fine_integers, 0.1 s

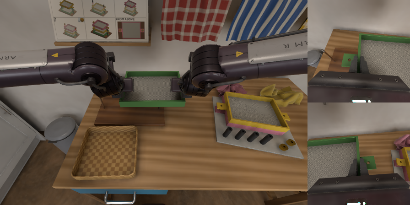R 576 -115 224, 75 -1 -67, -1 -100 1, 8. L 576 129 223, 74 0 -67, 0 -100 0, 8. Base. Head 0 47. Camera 136 2 596, 68 0 -73, 0 -100 0
57647,-11490,22420,28603,-31,12797,774,57612,12908,22288,28682,13,12728,759,0,0,0,-6,8198

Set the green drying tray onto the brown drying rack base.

57607,-11478,22423,28658,-80,12786,9,57591,12781,22325,28671,-17,12794,0,-157,4174,3,-5,8202
